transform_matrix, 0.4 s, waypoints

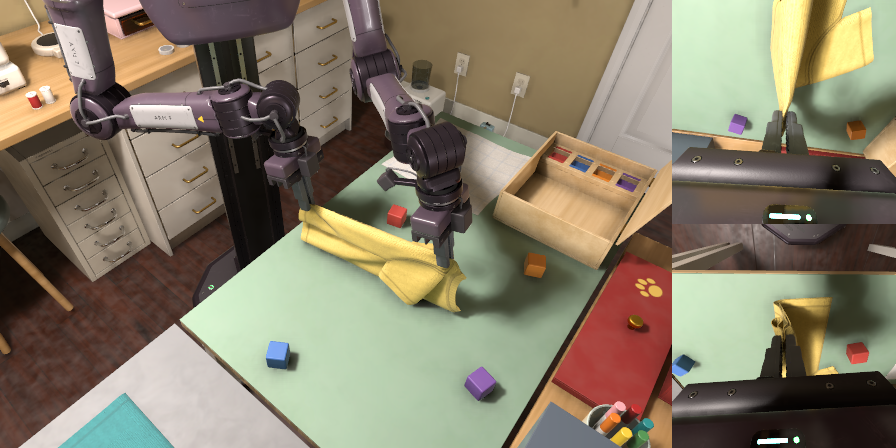R 307 66 111, 19 13 -97, -58 81 -1, 4. L 546 238 140, 19 14 -97, -58 81 0, 5. Base. Camera 978 -103 759, -66 23 -72, 33 94 -1
right matrix: -0.790 -0.581 0.194 0.307 -0.567 0.814 0.130 0.066 -0.233 -0.007 -0.972 0.111; gripper: 0.004
left matrix: -0.791 -0.581 0.194 0.546 -0.565 0.814 0.135 0.238 -0.236 -0.002 -0.972 0.140; gripper: 0.005
base: 0.000 0.000 0.000

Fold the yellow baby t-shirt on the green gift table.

right matrix: -0.785 -0.588 0.194 0.301 -0.572 0.809 0.139 0.077 -0.239 -0.002 -0.971 0.121; gripper: 0.006
left matrix: -0.790 -0.583 0.191 0.538 -0.566 0.813 0.139 0.252 -0.236 0.002 -0.972 0.153; gripper: 0.007
